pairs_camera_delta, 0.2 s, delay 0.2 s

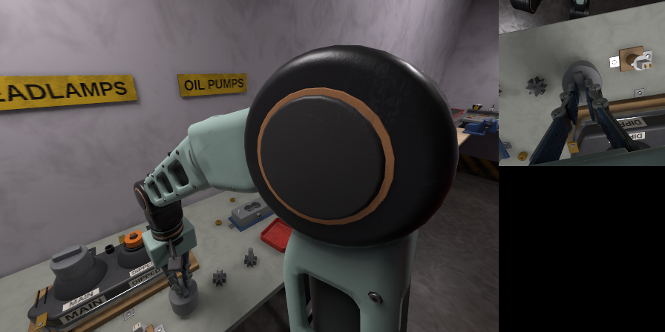R -175 300 499, 0 89 45, -74 30 -60, 13. Base. Camera 593, 0 -90 -44

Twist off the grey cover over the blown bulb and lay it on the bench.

position x=+0 y=+20 z=+10 rotation rx=+0.0 ry=+4.5 rz=+2.2 grip=-13 | base forward=+0 left=+0 turn_left=+0.0
